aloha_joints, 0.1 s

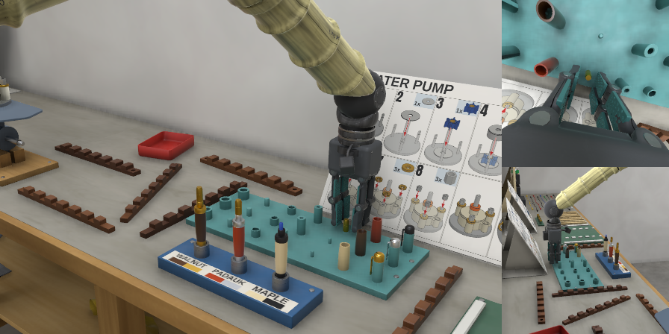R joints 112 8 9 61 -14 -53 -6, 963 -270 38, 0 0 -100, -17 98 0, 28. Torso joints 647. Base. Camera 185 -852 509, 63 69 -37, 74 -67 0
[1.954, 0.146, 0.154, 1.056, -0.250, -0.919, -0.099, 0.25, 0.647, 0.000, 0.000, 0.000]

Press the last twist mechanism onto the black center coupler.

[1.952, 0.146, 0.154, 1.057, -0.250, -0.917, -0.099, 0.25, 0.647, 0.000, 0.000, 0.000]
